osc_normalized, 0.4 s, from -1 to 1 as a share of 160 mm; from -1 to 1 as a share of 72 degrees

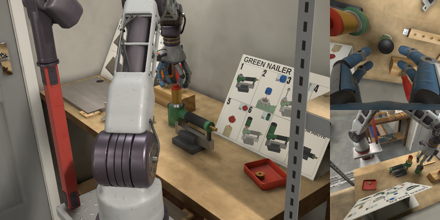R 769 448 169, -1 0 -100, -23 97 0, 56, tips 18 -36 147, 18 36 147, -18 36 147, -18 -36 146. Camera -124 -750 744, 53 74 -41, 80 -60 -6

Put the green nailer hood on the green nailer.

[0.018, 0.024, -0.284, 0.003, -0.003, 0.122, 0.11, 0.000, 0.000, 0.000, 0.000, 0.000, 0.000, 0.000, 0.000, 0.000, 0.000, 0.000, 0.000]
